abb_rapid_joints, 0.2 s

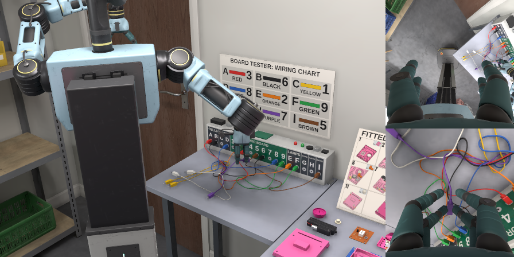R joints -46 42 27 111 50 -78 2, 239 -474 94, -1 0 -100, 99 -11 -1, 20, tips 18 -18 131, 19 18 131, -19 11 131, -19 -10 130. L joints 121 9 -91 82 -60 98 -15, 411 -32 530, 0 0 -100, 0 -100 0, 112, tips 19 66 131, 19 -66 131, -19 -66 131, -19 66 131. Torso joints 863. Base. Camera -1314 -152 936, 91 -8 -40, -11 -99 -5
T_ROB_R: MoveAbsJ [-46.0,42.0,27.3,111.2,49.5,-78.1,2.1], vmax, fine, tool0;
T_ROB_R: g_MoveTo 19.5;
T_ROB_R: Set_thumb [18.3,-17.7,131.0];
T_ROB_R: Set_index [18.6,18.0,131.0];
T_ROB_R: Set_middle [-18.6,11.0,130.6];
T_ROB_R: Set_ring [-18.6,-10.3,130.3];
T_ROB_L: MoveAbsJ [121.2,9.1,-90.7,81.6,-60.0,98.3,-15.4], vmax, fine, tool0;
T_ROB_L: g_MoveTo 111.7;
T_ROB_L: Set_thumb [18.6,66.1,131.0];
T_ROB_L: Set_index [18.6,-66.1,131.0];
T_ROB_L: Set_middle [-18.6,-66.1,131.0];
T_ROB_L: Set_ring [-18.6,66.1,131.0];
Set_torso [862.8];
Set_base [0.0,0.0,0.0];

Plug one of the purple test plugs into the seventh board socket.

T_ROB_R: MoveAbsJ [-46.8,49.5,28.1,103.5,56.3,-73.5,-23.0], vmax, fine, tool0;
T_ROB_R: g_MoveTo 19.4;
T_ROB_R: Set_thumb [18.2,-17.0,130.7];
T_ROB_R: Set_index [18.6,18.1,131.6];
T_ROB_R: Set_middle [-18.6,-28.3,99.9];
T_ROB_R: Set_ring [-18.6,28.9,100.4];
Set_base [0.1,-0.1,0.0];
